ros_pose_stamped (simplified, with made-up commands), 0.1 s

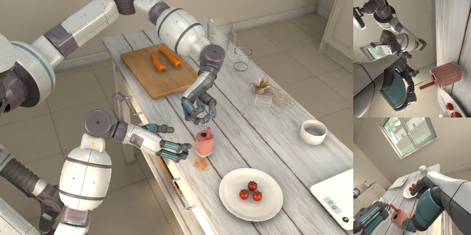R 713 140 126, 56 70 -44, 79 -62 1, 74, tips 21 11 153, 30 105 155, 6 105 155. L 781 223 151, 64 -71 -30, 75 66 2, 0, tips 24 -49 133, 28 -64 135, 9 -56 78. Camera 967 -597 939, -24 69 -68, 94 34 2
right_pose: {position: {x: 0.7132, y: 0.1404, z: 0.1256}, orientation: {x: -0.762, y: -0.374, z: -0.478, w: 0.228}}
right_gripper: {position: 0.0740}
right_thumb: {thumb_x: 0.0214, thumb_y: 0.0106, thumb_z: 0.1531}
right_index: {index_x: 0.0298, index_y: 0.1052, index_z: 0.1548}
right_middle: {middle_x: 0.0055, middle_y: 0.1049, middle_z: 0.1546}
left_pose: {position: {x: 0.7815, y: 0.2229, z: 0.1511}, orientation: {x: 0.335, y: 0.734, z: -0.236, w: 0.542}}
left_gripper: {position: 0.0000}
left_thumb: {thumb_x: 0.0240, thumb_y: -0.0492, thumb_z: 0.1332}
left_index: {index_x: 0.0279, index_y: -0.0638, index_z: 0.1352}
left_middle: {middle_x: 0.0087, middle_y: -0.0562, middle_z: 0.0785}

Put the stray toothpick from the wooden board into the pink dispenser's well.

right_pose: {position: {x: 0.7137, y: 0.1397, z: 0.1252}, orientation: {x: -0.761, y: -0.373, z: -0.479, w: 0.228}}
right_gripper: {position: 0.0743}
right_thumb: {thumb_x: 0.0215, thumb_y: 0.0106, thumb_z: 0.1531}
right_index: {index_x: 0.0297, index_y: 0.1058, index_z: 0.1548}
right_middle: {middle_x: 0.0055, middle_y: 0.1051, middle_z: 0.1546}
left_pose: {position: {x: 0.7801, y: 0.2215, z: 0.1440}, orientation: {x: 0.335, y: 0.734, z: -0.236, w: 0.542}}
left_thumb: {thumb_x: 0.0251, thumb_y: -0.0571, thumb_z: 0.1290}
left_index: {index_x: 0.0291, index_y: -0.0567, index_z: 0.1311}
left_middle: {middle_x: 0.0087, middle_y: -0.0562, middle_z: 0.0784}
